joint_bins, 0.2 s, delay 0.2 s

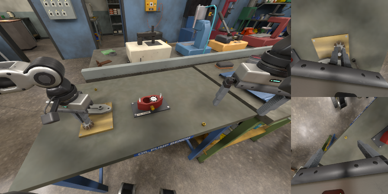R joints 91 63 -68 122 -77 109 -107, 350 -250 170, 0 0 -100, 20 98 0, 110. L joints 109 76 -109 134 92 -86 60, 312 275 64, 1 0 -100, -4 100 0, 10. Torso joints 395. Base. Head 7 43. Camera 122 9 393, 72 8 -69, 11 -99 0

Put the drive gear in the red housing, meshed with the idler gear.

128 128 128 128 128 128 128 255 140 128 131 128 140 120 128 0 128 128 128 128 128 128
